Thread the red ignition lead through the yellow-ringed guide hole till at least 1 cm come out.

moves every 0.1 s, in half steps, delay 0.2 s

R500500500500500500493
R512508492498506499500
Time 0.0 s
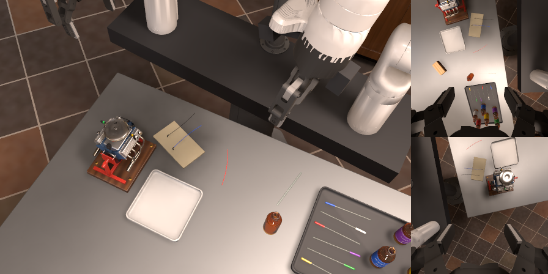C560 R451649397517598487438500422086e463566482 L538641346485599499562511578085e611566396

R531522482494514498482
R552536470491522498500
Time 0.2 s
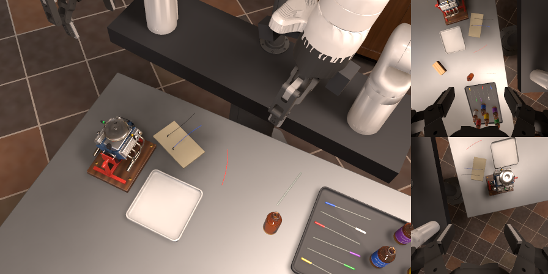C560 R452650396517598486436500423085e463566482 L538641346485599499562511578085e611566396

R564544462490528497500
R570548457488532495489
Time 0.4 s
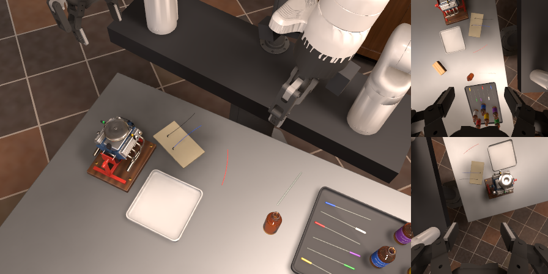C560 R459655392516597481428499430068e464566483 L538641346485599499562511578085e611566396

R569546459485532496500
R566542462487530497486e520498504
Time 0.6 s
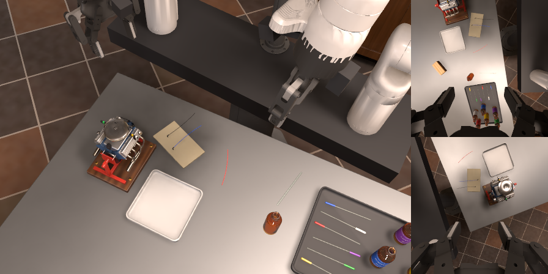C560 R465659389516596477422498437060e465566483 L538641346485599499562511578085e611566396

R560538467487526497500e520500498
R557538467487526497500e515500495
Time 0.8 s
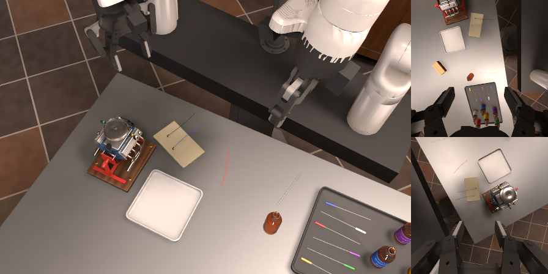C560 R472664384514595471416497446049e467566482 L538641346485599499562511578085e611566396

R552534470488524498488e510500488
R545530472491520498500e510500485
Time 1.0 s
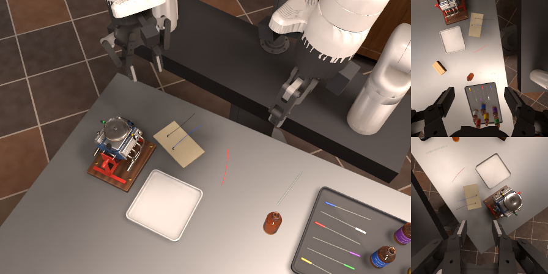C560 R478668381513593466411496455046e468566481 L538641346485599498562511578085e611566396

R542530475491518498500e510502482
R542528475491518498500e511502481
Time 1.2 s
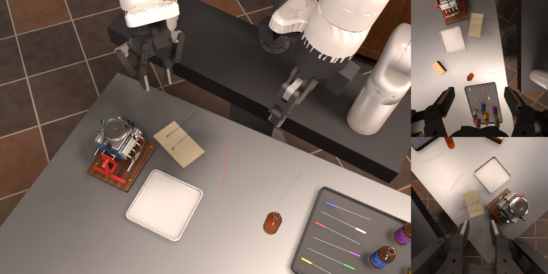C560 R483671378511592463407495462034e469566479 L538641346485599499562511578085e611566396

R541528477491518498489e517502477
R538528477491518498500e521504476
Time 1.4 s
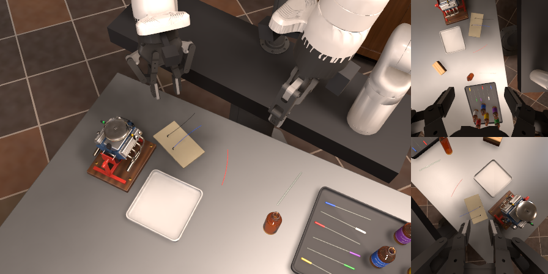C560 R487675375509591459405495469034e470566477 L538641346485599499562511578085e611566396

R537528479491518498500e523504473
R538528477493518499500e529506472
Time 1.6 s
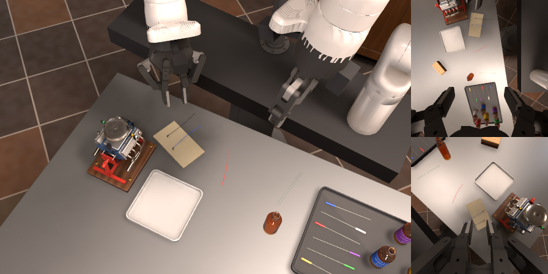C560 R491678372507590456403496476023e472566474 L538641346485599499562511578085e611566396

R538532477493518499492e539506470
R541536477494516498500e548510468
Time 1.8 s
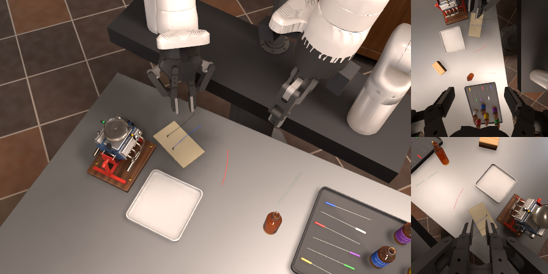C560 R496681370504589454402496483023e475567471 L538641346485599499562511578085e611566396

R544536477494516498500e561512468
R543538474491518498500e574516471
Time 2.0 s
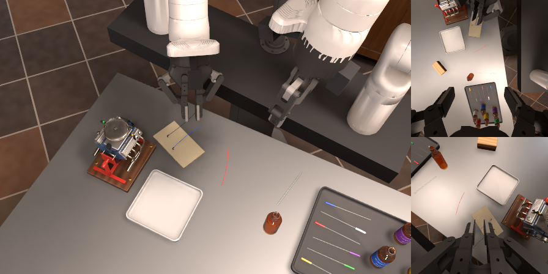C560 R500685367503588452401497489015e480568467 L538641346485599499562511578085e611566396

R546544474491518498500e591522473
R547548472491520498500e609532474
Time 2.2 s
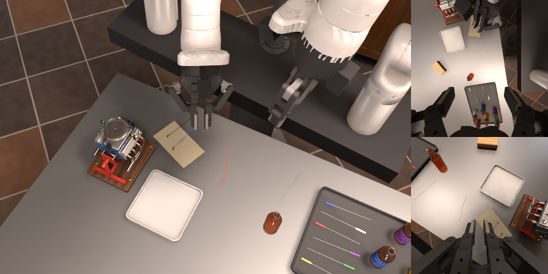C560 R505689364500586449400498496015e488570463 L538641346485599499562511578085e611566396

R549546471491520498500e615538479
R545542472491518498500e606542483
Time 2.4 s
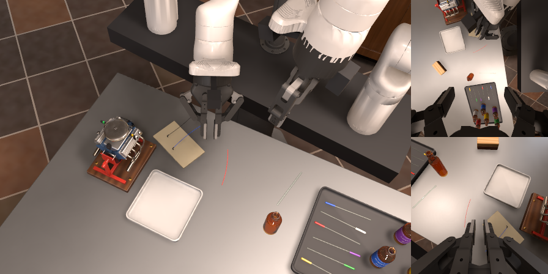C560 R510694361497585447400499503015e499573460 L538641346485599499562510578085e611566396

R535534477493514499500e583538489
R519518490496508502500e544522495
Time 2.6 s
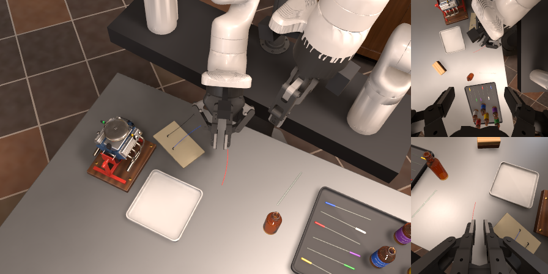C560 R515699358494583445401500510015e511578458 L538641346485599499562511578085e611566396

Re514506499
hold
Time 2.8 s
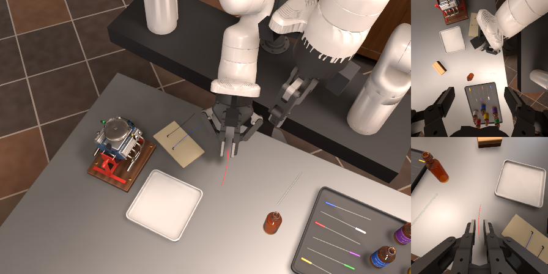C560 R518701357492582444401500514015e516580457 L538641346485599499562511578085e611566396

hold
hold
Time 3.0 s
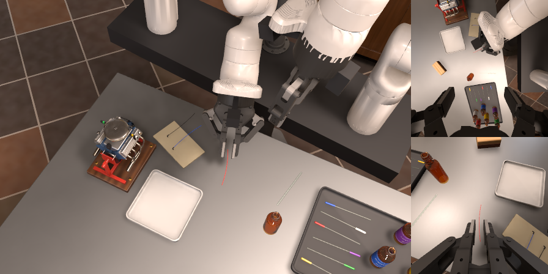C560 R518701357492582444401500514015e516580458 L538641346485599499562511578085e611566396

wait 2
R498516499500498500500
R498530499
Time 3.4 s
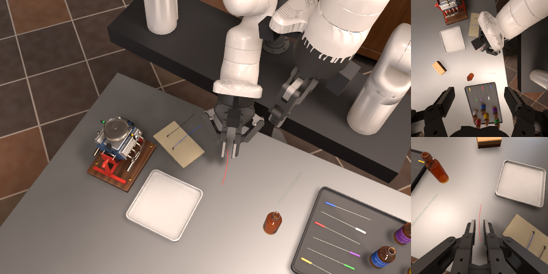C560 R517701357492582444401500514015e516580458 L538641346485599499562511578085e611566396

R499538502500498500500
R500532500498496499500
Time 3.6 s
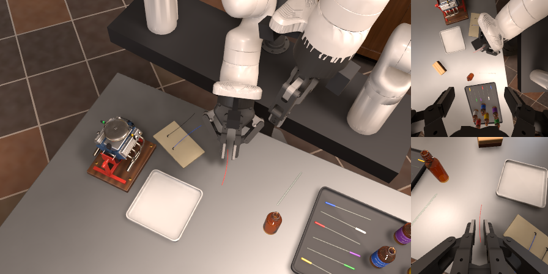C560 R517705357492582444401499513015e518582456 L538641346485599498562511578085e611566396

R497526500
R500516500
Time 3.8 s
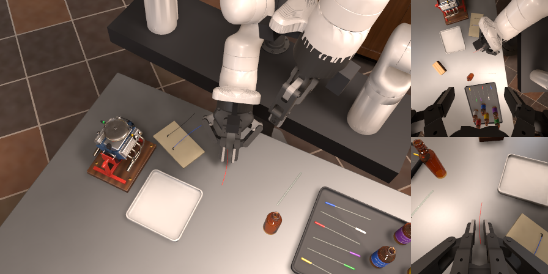C560 R517708357493582443401500512015e519583454 L538641346485599498562511578085e611566396

R502510501
hold
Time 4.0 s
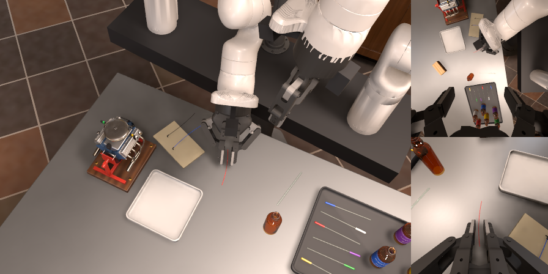C560 R517710357493582443401500511015e520584453 L538641346485599498562511578085e611566396

hold
R500504500503500500485
hold
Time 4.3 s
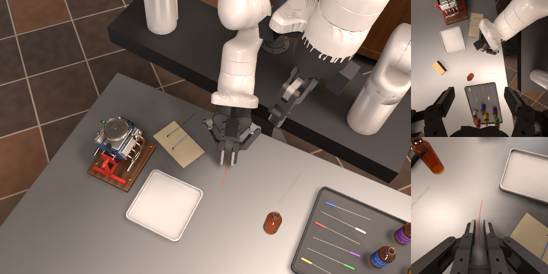C560 R517710357494582443401500511015e520584453 L538641346485599498562511578085e611566396

R500504500500500500500
hold
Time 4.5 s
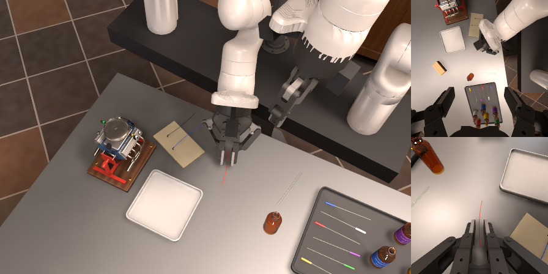C560 R517710357494583444401500512015e519584452 L538641346485599498562511578085e611566396

hold
hold
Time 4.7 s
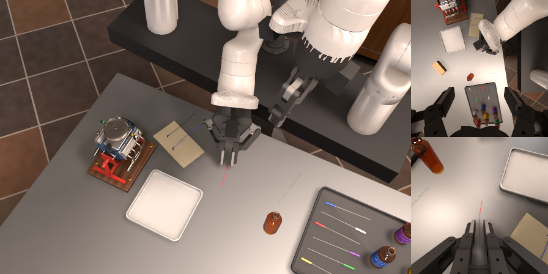C560 R517710357493582444401500512007e520584452 L538641346485599499562511578085e611566396

hold
hold
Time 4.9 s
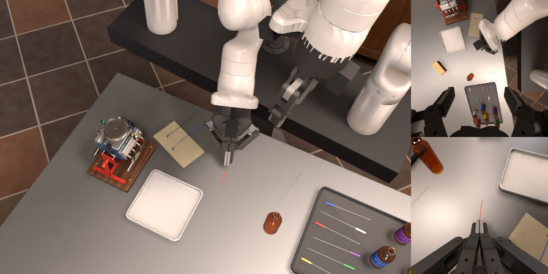C560 R517710357493582443401500512000e520584452 L538641346485599499562511578085e611566396

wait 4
R498486506500506500500e492492509
R491470511500514500500e494486526
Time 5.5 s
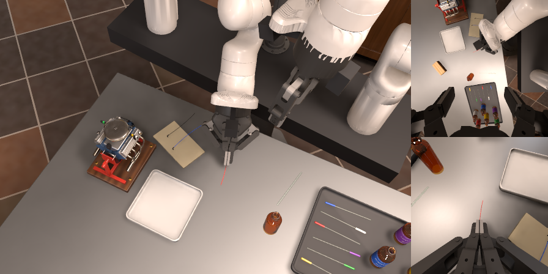C560 R517710357493582443401500512000e520584452 L538641346485599499562511578085e611566396

R483460514500524500500e507490538
R477468517500532500500
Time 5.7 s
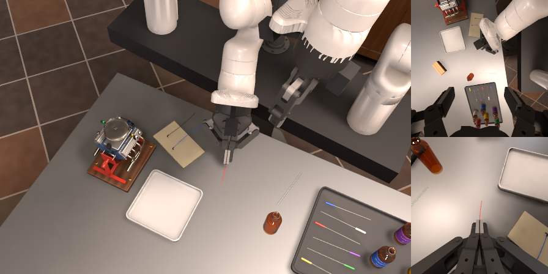C560 R516707358491582444401500516000e519583455 L538641346485599499562511578085e611566396

R479482519500534500500
R479492519500534500500
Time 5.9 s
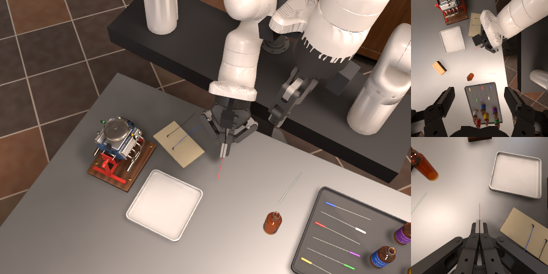C560 R514704360485582445404500528000e521582459 L538641346485599499562511578085e611566396

R476500519500536503500
R476500519499536502500
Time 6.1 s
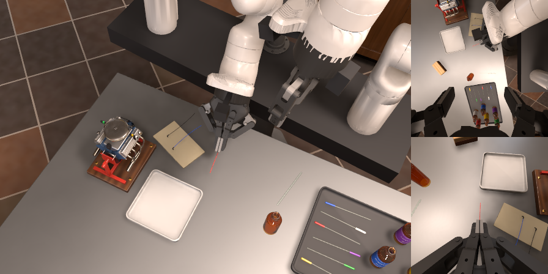C560 R511703362478583448408501540000e524583462 L538641346485599499562511578085e611566396

R478502520500534500500
R476502519502534501500
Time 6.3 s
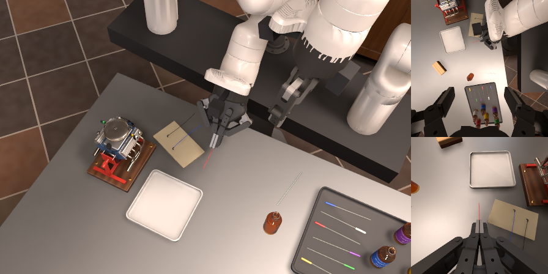C560 R509703364471582451414501552000e529586463 L538641346485599499562511578085e611566396

R479512516502532501500e526522491
R479522516502528501500e518520481
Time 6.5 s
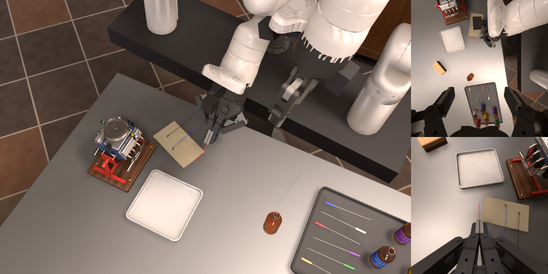C560 R506703366465582455422501562000e532588464 L538641346485599499562511578085e611566396

R482526509500520500500e515518479
R488526505500514500515e510516479
